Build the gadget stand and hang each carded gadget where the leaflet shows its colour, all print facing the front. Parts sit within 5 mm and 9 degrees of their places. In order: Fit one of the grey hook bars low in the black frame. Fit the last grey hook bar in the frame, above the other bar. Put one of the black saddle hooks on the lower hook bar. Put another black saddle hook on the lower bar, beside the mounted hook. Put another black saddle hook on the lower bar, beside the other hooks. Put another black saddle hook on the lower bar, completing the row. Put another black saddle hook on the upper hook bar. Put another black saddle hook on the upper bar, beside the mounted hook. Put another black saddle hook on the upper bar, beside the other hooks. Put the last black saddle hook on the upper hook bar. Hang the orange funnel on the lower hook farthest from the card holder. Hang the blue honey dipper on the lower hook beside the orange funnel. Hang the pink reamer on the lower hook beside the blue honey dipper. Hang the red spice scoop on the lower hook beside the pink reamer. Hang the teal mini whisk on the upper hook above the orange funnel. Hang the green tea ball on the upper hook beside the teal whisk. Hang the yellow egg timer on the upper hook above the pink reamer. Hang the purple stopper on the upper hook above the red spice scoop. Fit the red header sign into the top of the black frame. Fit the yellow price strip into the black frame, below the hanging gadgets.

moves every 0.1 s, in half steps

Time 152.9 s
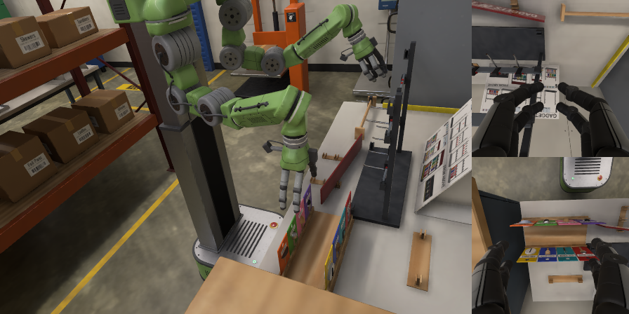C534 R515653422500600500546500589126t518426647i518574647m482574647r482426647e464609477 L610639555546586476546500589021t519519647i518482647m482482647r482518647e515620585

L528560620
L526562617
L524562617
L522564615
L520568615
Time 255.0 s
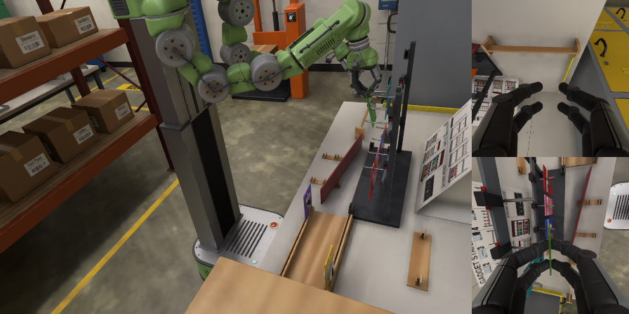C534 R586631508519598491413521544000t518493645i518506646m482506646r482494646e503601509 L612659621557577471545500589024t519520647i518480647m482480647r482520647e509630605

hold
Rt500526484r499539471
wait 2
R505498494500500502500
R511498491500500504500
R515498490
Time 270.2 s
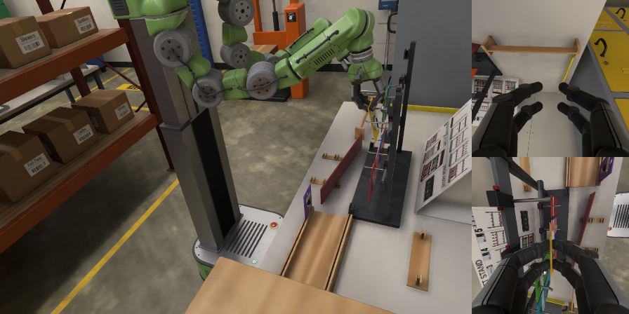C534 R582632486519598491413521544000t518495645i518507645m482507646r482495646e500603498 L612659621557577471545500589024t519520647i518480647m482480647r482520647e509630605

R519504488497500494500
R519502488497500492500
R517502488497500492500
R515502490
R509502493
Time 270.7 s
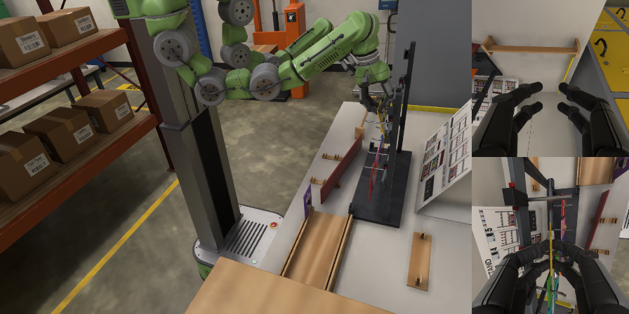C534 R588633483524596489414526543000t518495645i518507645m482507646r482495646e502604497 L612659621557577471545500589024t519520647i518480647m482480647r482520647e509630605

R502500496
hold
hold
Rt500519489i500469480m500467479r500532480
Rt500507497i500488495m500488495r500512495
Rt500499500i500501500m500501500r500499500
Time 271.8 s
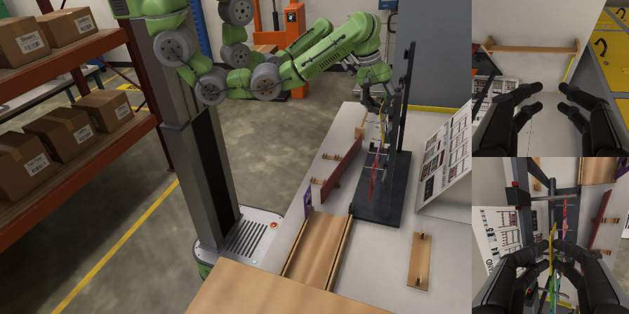C534 R589634483524596489414527543004t518491645i518511645m482511646r482491646e503604497 L612659621557577471545500589024t519520647i518480647m482480647r482520647e509630605

Ri500504501r500494500
Ri500501501m500502500
hold
hold
hold
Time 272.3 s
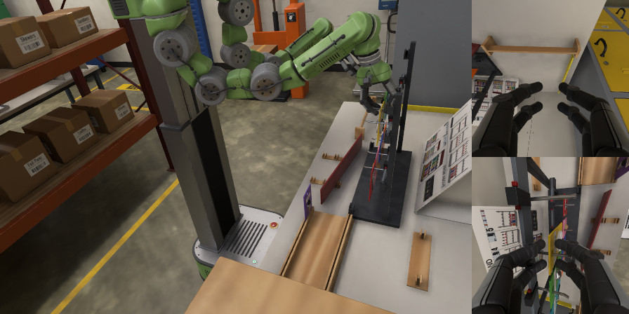C534 R589634483524596489414527543013t518485646i518515647m482515646r482486646e503604497 L612659621557577471545500589024t519520647i518480647m482480647r482520647e509630605

Rr500498501
hold
hold
R492480501t500497500i500504500m500503500r500494500
R481462506
R460462518i500503500r500497500
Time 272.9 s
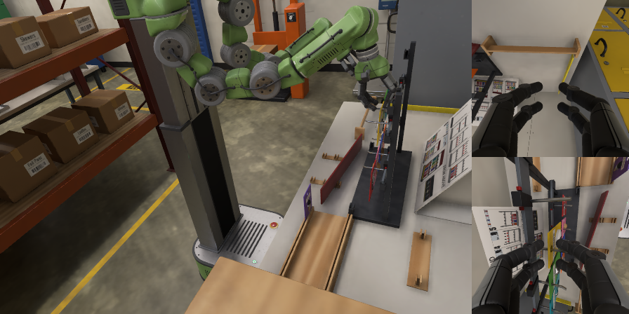C534 R586629484525596488414527543019t518483646i518517647m482517646r482481647e502603498 L612659621557577471545500589024t519520647i518480647m482480647r482520647e509630605

R441474528
R420486530502500504500r500501500
R409500521505500511500
R408526494508500517500r500501500
R409548464508500521500
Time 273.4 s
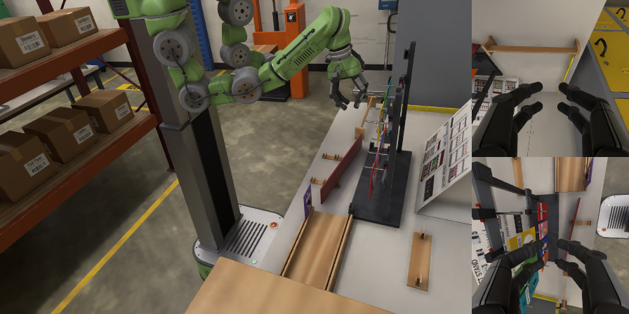C534 R564630487518598492412520544020t518482646i518518647m482518646r482482647e488606500 L611659621557577471545500589024t519520647i518480647m482480647r482520647e509630605

R414562439508502519500
R417568425506502515500
R416570421505500513500
R416570421505500513500
R415570425505500513500
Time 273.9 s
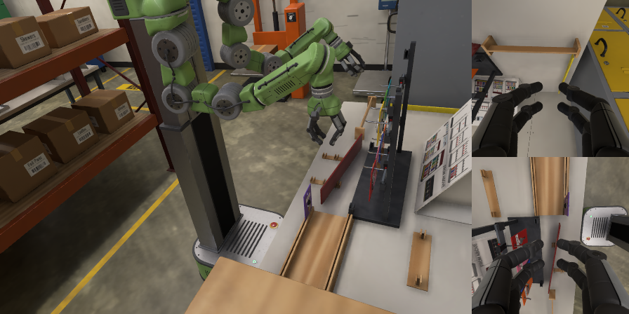C534 R542648468506600498411507545020t518482646i518518647m482518646r482482647e472614493 L612659621557577471545500589024t519520647i518480647m482480647r482520647e509630605

R419572431503500510500e445510490 Le502502500
R427572446501500508500
R437570463501500506500
R454560477
R471550487500500502500
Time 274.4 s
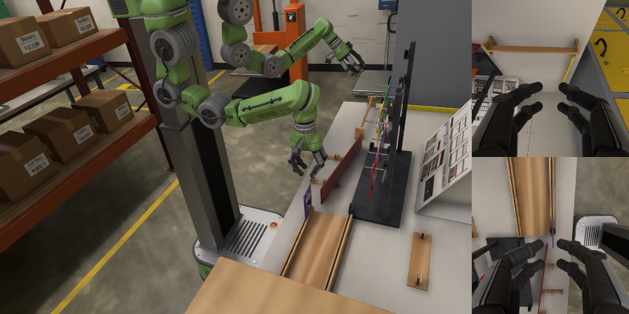C534 R526666457501600500411501545020t518482646i518518647m482518646r482482647e460620493 L611659621557577471545500589024t519520647i518480647m482480647r482520647e509630605

R485542494
R492538497
R494536497
R496532500
R498518500
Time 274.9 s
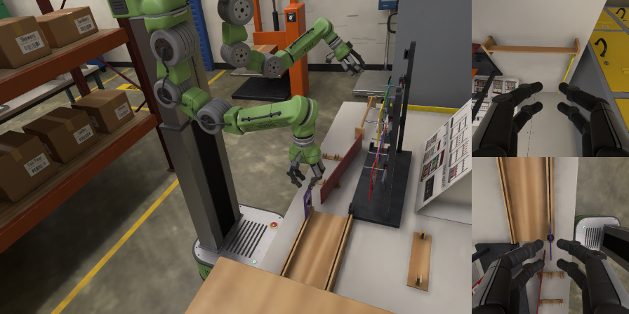C534 R525676456500600500411500545020t518482646i518518647m482518646r482482647e458625494 L612659621557577471545500589024t519520647i518480647m482480647r482520647e509630605

R498504500
hold
hold
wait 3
R498516500502502502500
R498532500
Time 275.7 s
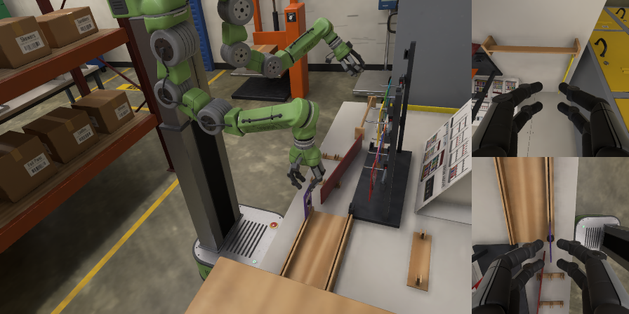C534 R525679456499600500411499546020t518482646i518518647m482518646r482482647e458626493 L611659621557577471545500589024t519520647i518480647m482480647r482520647e509630605

R498534500
R498530500
R496526502
R496522502
R498512500
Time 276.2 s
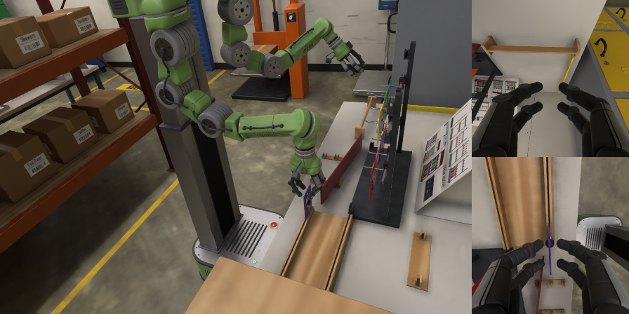C534 R524686456499600500411499546020t518482646i518518647m482518646r482482647e458629494 L611659621557577471545500589024t519520647i518480647m482480647r482520647e509630605

hold
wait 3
Rt500502500i500497500m500498500r500503500
Rt500505500i500495500m500496500r500505500
Ri500495500m500496500r500505500
Rt500505500i500495500m500495500r500505500
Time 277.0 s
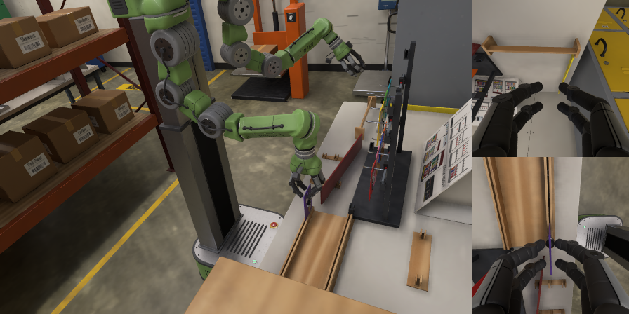C534 R525686456499600500411499546012t518486646i518514647m482515646r482486647e458629494 L612659621557577471545500589024t519520647i518480647m482480647r482520647e509630605

Rt500505500i500495500m500495500r500505500
Rt500505500i500495500m500495500r500505500
Rt500505500i500495500m500495500r500506500
Rt500505500i500494500m500495500r500506500
Rt500499500i500499500m500495500
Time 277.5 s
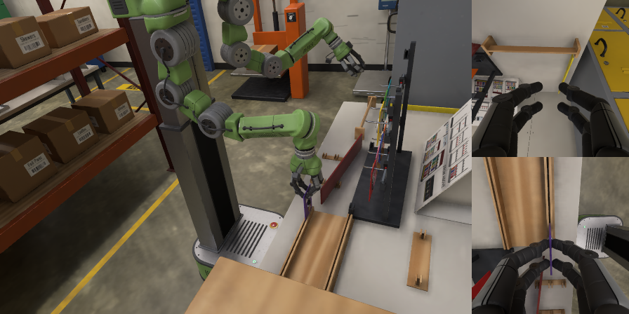C534 R525686456499600500411499546000t518492647i518509647m482509647r482492647e458629494 L612659621557577471545500589024t519520647i518480647m482480647r482520647e509630605

Rt500506497i500490495m500491496r500509495
Rt500517490i500474485m500476486r500525485
Rt500528482i500462473m500463473r500537472
Rt500529481i500460470m500461470r500540469
Rm500462471r500539470
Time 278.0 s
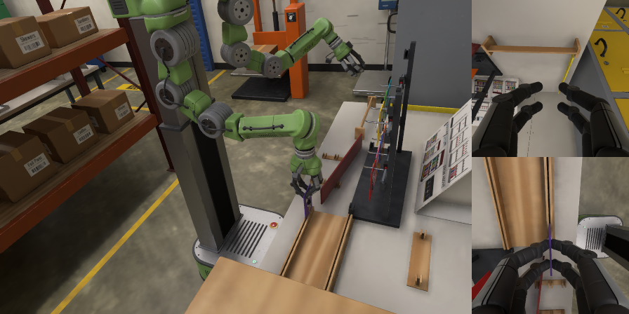C534 R525686456499600500411499546000t518494645i518506646m482507646r482494646e458629494 L612659621557577471545500589024t519520647i518480647m482480647r482520647e509630605

Rm500462472
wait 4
R498500500
hold
hold
hold
R498480500
R502460498
R515452492
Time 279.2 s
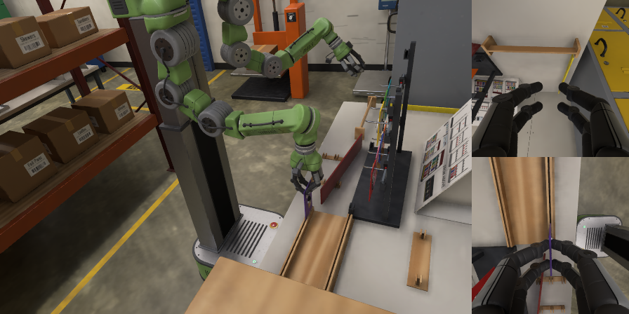C534 R525681456499600500411499546000t518494645i518506646m482506646r482494646e458628493 L611659621557577471545500589024t519520647i518480647m482480647r482520647e509630605

R530450487
R548438487498500496500
R561424494495500489500
R559410516494500485500
R550400541492500481500
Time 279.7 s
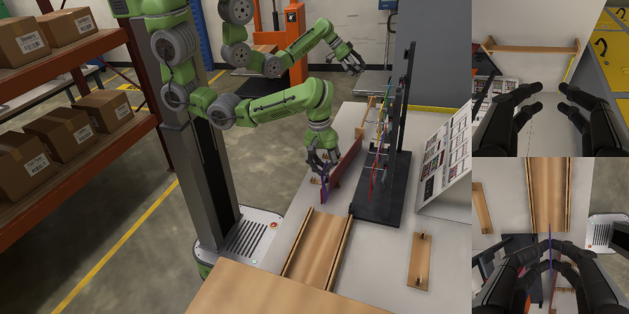C534 R540661456507600496411508546000t518494645i518506646m482506646r482494646e468620490 L612659620557577471545500589024t519520647i518480647m482480647r482520647e509630605

R544396557492498483500
R544400561494498485500
R552408556495500489500
R557418546497500494500
R555434532
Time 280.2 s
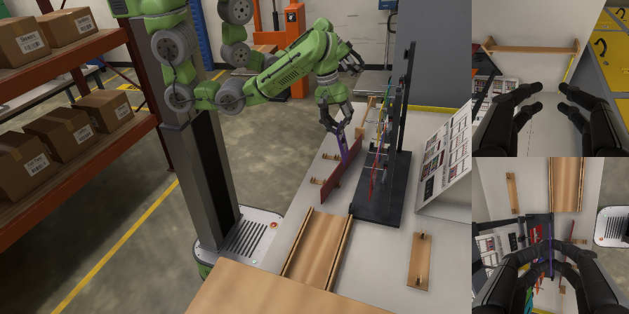C534 R555637471518598490413520544000t518494645i518506646m482506646r482494646e475611494 L611659621557577471545500589024t519520647i518480647m482480647r482520647e509630605

R548452519500500498500
R542470506
R533484495
R529494489
R525500489
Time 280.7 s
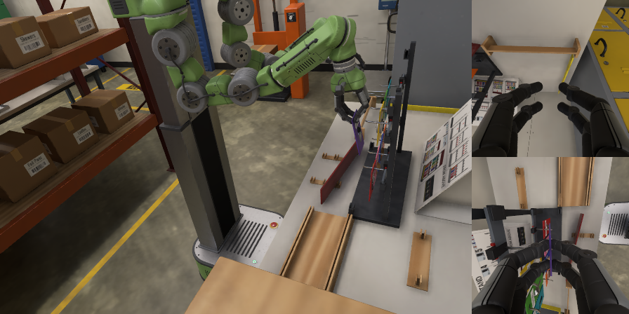C534 R566631471518598491413520544000t518494645i518506646m482506646r482494646e486604493 L611659621557577471545500589024t519520647i518480647m482480647r482520647e509630605

R513500491
hold
R496498498500500498500
R496498500
R496500500500500498500
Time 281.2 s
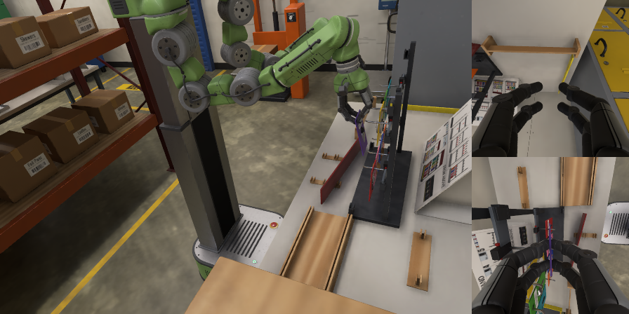C534 R567631470518598491413521544000t518494645i518506646m482506646r482494646e488604492 L611659621557577471545500589024t519520647i518480647m482480647r482520647e509630605

hold
R498498498
hold
hold
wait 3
R494498499
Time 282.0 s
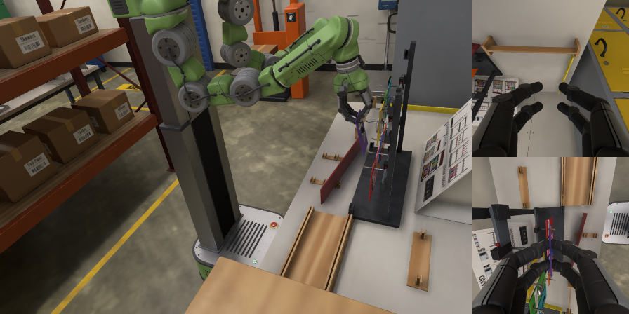C534 R567631470519598491413521544000t518494645i518506646m482506646r482494646e488604492 L612659621557577471545500589024t519520647i518480647m482480647r482520647e509630605

hold
hold
hold
R505500494500500502500
R509500491
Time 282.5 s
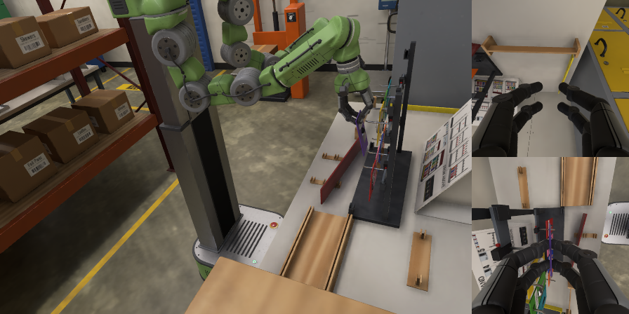C534 R568631470518598491413520544000t518494645i518506646m482506646r482494646e488604492 L611659621557577471545500589024t519520647i518480647m482480647r482520647e509630605

R511500489500500502500
R513502491
R513500491
R513502491
R515502490498500496500
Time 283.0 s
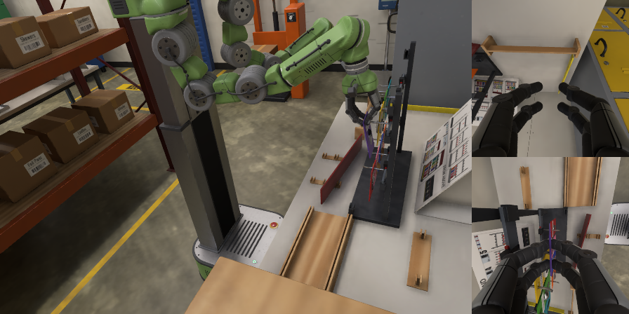C534 R572632467517598491412519544000t518494645i518506646m482506646r482494646e492602491 L612659621557577471545500589024t519520647i518480647m482480647r482520647e509630605

R517504488497500494500t500527482m500462471r500538471
R519504488497500492500
R519502488497500492500
R517502490497500494500
R513502491
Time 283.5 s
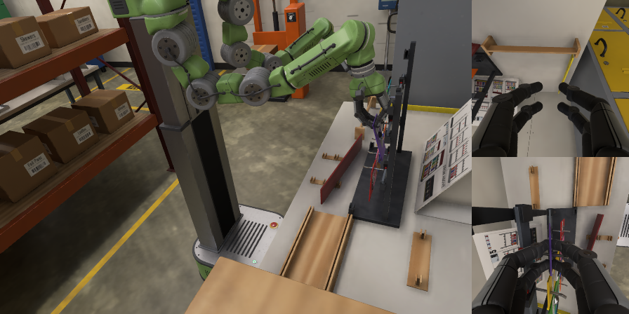C534 R578634464522597488414525544000t518494645i518506646m482506645r482494646e495603490 L612659621557577471545500589024t519520647i518480647m482480647r482520647e509630605

R506500497
hold
hold
R496498498500500498500
hold
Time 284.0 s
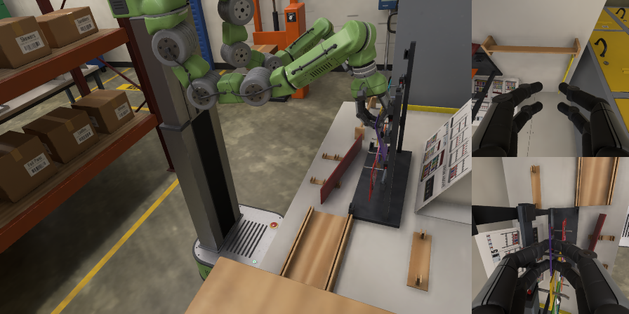C534 R579634464523597488414526544000t518494645i518506646m482506645r482494646e496604489 L612659621557577471545500589024t519520647i518480647m482480647r482520647e509630605

hold
Rt500521488i500469479m500470480r500531480
Rt500507497i500488495m500489495r500511495
Rt500499500i500501500m500501500r500499500
Rt500499500
Rt500499500i500502500m500501500r500499500
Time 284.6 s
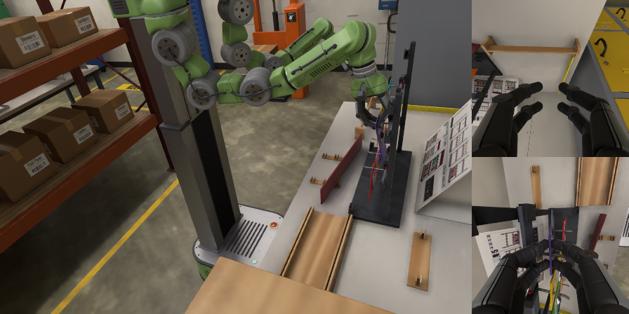C534 R579634464523596488414526544001t518492646i518508647m482509646r482492646e496604489 L612659621557577471545500589024t519520647i518480647m482480647r482520647e509630605

Rt500499499m500501499r500499499
Rt500495500i500506500m500505500r500494500
Rt500493500i500507500m500506500r500493500
Rt500495501i500505500
Rr500497500
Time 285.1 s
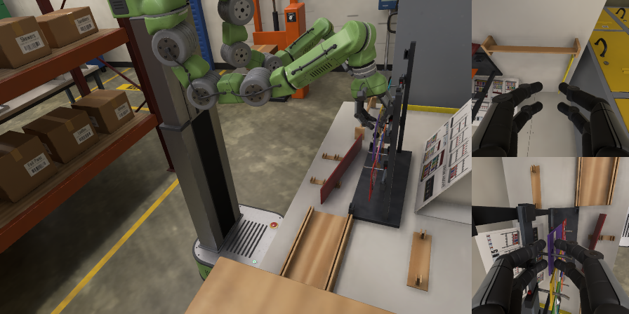C534 R579634464523597488414526544013t518485646i518515647m482514646r482487646e496604489 L612659621557577471545500589024t519520647i518480647m482480647r482520647e509630605

Rr500497501
Rr500497501
hold
Rr500497501
hold
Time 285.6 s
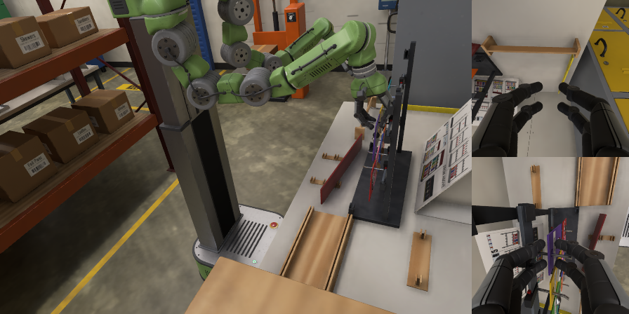C534 R579634464523596488414526543014t518485647i518515647m482515646r482486646e496604489 L612659621557577471545500589024t519520647i518480647m482480647r482520647e509630605

R496496500r500497501 L498498496500498500500t500498500i500502500m500502500r500498500
R492480501r500497501 L512498477500492504500t500496499i500505499m500505499r500495499
R483464506r500497501 L527498453499484510500t500498500i500502500m500502500r500498500
R462464518r500499500 L544498424499472514500
R439472524r500501500 L551498401498464518500
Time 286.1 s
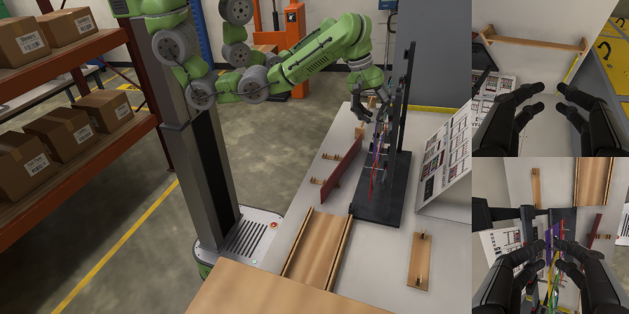C534 R575628466524596488414527544014t518485647i518515647m482515646r482483647e493602490 L618660611555580477534504594019t519518647i518483646m482483646r482517646e512629602

R422482514r500502499 L538500391496460520500
R412490495 L518502389496460522500
R410500458 L489504390496458522500
R409508424 L467508392496458522500
R410512404 L443514393496458522500
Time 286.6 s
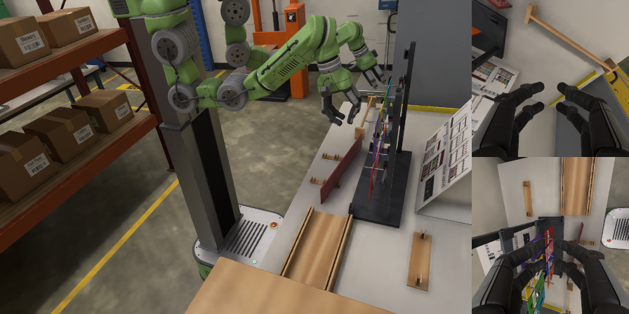C534 R553626460524596488414527543014t518485647i518515647m482515646r482485646e476606490 L620662583543590494495510599019t519518647i518482647m482482647r482518646e518625590

R408512398 L426518396496458524500
R408512400 L420518399494458523500
R406512402e465518470 L418520399494458523500
R406512404 L420522397494458523500
R405514406 L424524398496460524500
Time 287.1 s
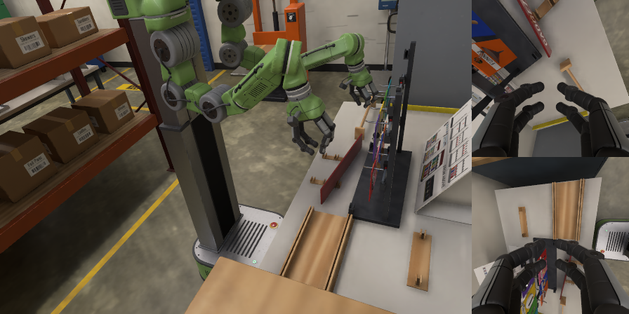C534 R529630433524596488414527544014t518485647i518515647m482515646r482485646e464610483 L598667555524597503455508589019t519518647i518482647m482482647r482518646e513622581

R403514407 L426526396494460523500
R401516411 L428526396494458523500
R398518415 L432524400494460523500
R396518419 L437522409494464521500
R393520424 L451526431494472517500
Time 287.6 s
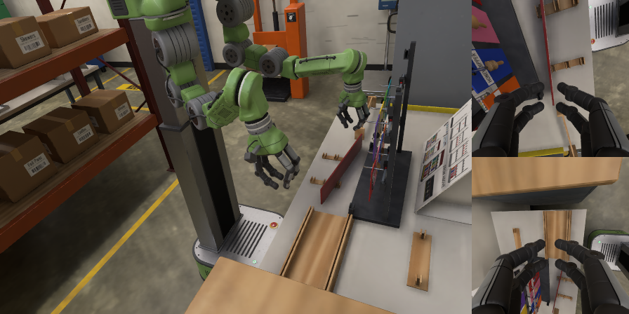C534 R502634409524596489414526544014t518485647i518515647m482515646r482485646e454611476 L579674528503600505425499566019t519518647i518482647m482482647r482518646e515615570

R391522428 L465530450495480514500
R388526434 L479534472495486510500
R386530440 L487536487
R384538452 L494536495498498502500
R383546462 L498532500
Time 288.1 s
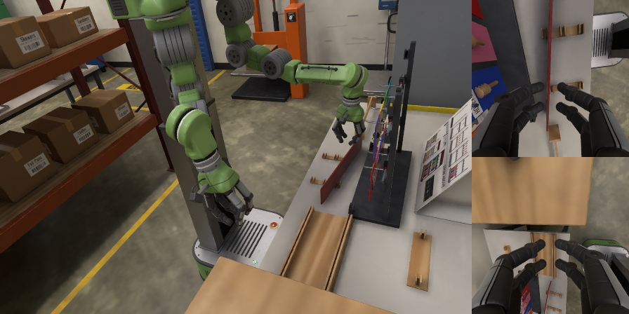C534 R471643391524596489414526544014t518485647i518515647m482515646r482485646e445612469 L573684519495600503418494558019t519518647i518482647m482482647r482518646e516616566

R384554474 L500518502
R387562488 L500506504
R389570502
R392576513
R397580521
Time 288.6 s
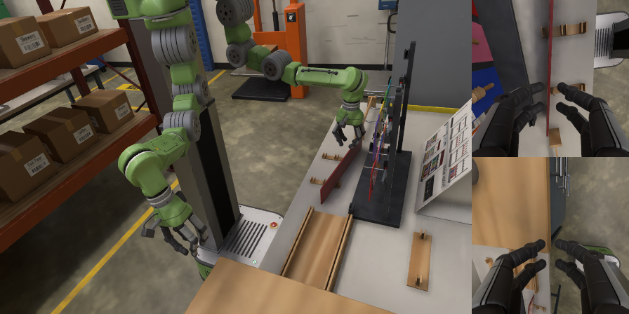C534 R441661389524596488414527544014t518485647i518515647m482515646r482485646e435619470 L573686519496600503418495558019t519518647i518482647m482482647r482518646e516617566

R401580526
R401580526
R403580526
R411572525
R425560520
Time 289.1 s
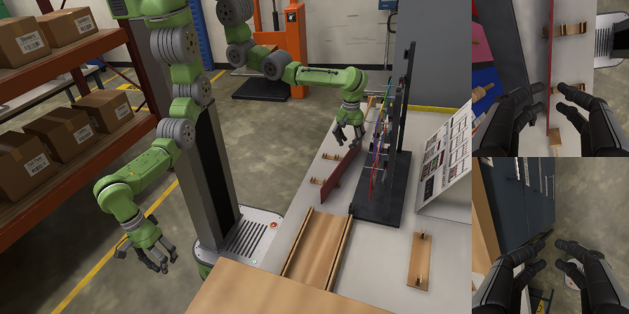C534 R415683395524596488414527544014t518485647i518515647m482515646r482485646e427626474 L573686519496600503418495558019t519518647i518482647m482482647r482518646e516617566

R444544516
R461528512
R479514506
hold
R500498502
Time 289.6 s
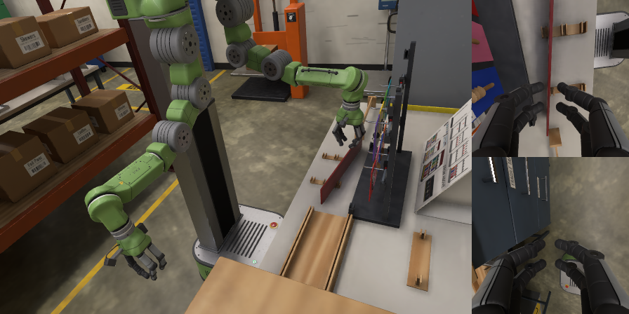C534 R406690397524596488414526544014t518485647i518515647m482515646r482485646e424627474 L573686519496600503418495558019t519518647i518482647m482482647r482518646e517617566

hold
hold
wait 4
R502498504
R503498506
hold
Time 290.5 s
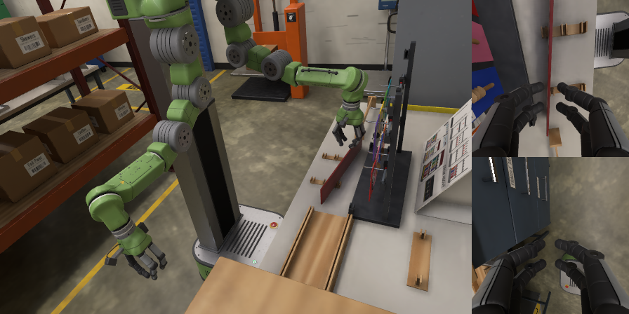C534 R406690397523597488414526544014t518485647i518515647m482515646r482485646e425627475 L573686519496600503418495558019t519518647i518482647m482482647r482518646e516617566

hold
hold
R479498512 L501474510
R459498522 L504452519
R455498523 L513456526500502500500
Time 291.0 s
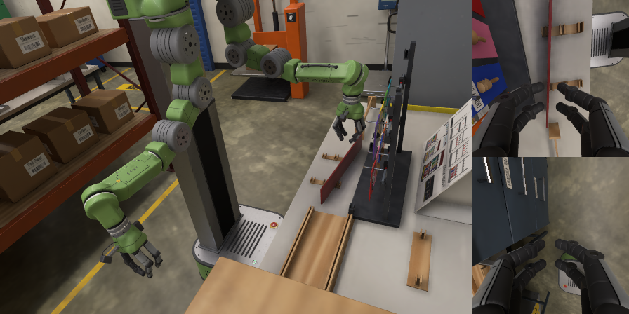C534 R401690400523596488414526544014t518485647i518515647m482515646r482485646e423627475 L574680522496600503418495558019t519518647i518482647m482482647r482518646e516615567

R464498520 L517476528
R480498514 L514504518
R493498505 L507528507500500500500
L502538502
L498534500
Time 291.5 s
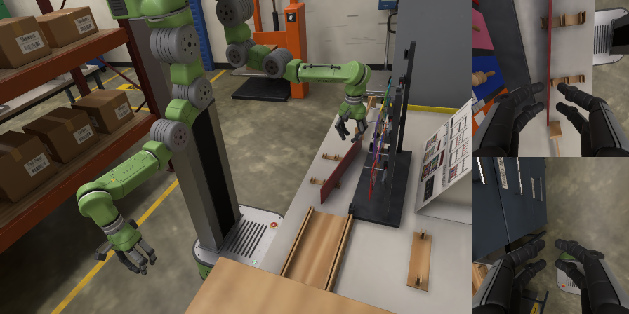C534 R397690402523596488414526544014t518485647i518515647m482515646r482485646e422627476 L577685524495600503419494558019t519518647i518482647m482482647r482518646e518616568

L498520502
R498498504
hold
hold
hold
hold
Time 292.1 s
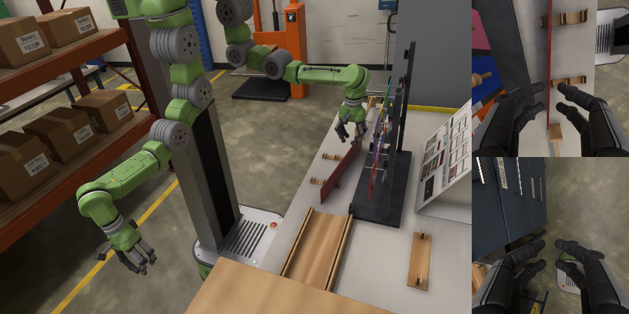C534 R397690402523597488414526544014t518485647i518515647m482515646r482485646e422627476 L577686524496600503419495558019t519518647i518482647m482482647r482518646e517617568

hold
hold
L498480504
L498460504
L501454506
L505464511
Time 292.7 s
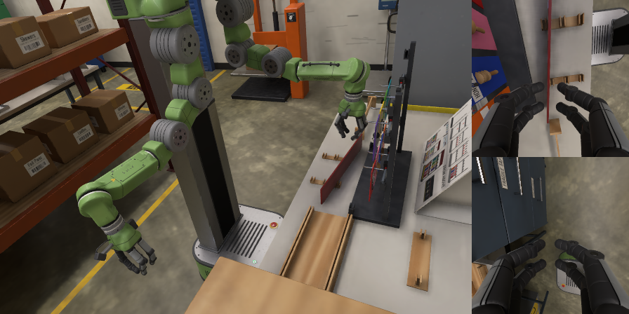C534 R397690402523597488414526544014t518485647i518515647m482515646r482485646e422627476 L577680525496600503419495558019t519518647i518482647m482482647r482518646e517615568

L505488509
L505512507
L502526504
L500530504
L500530502
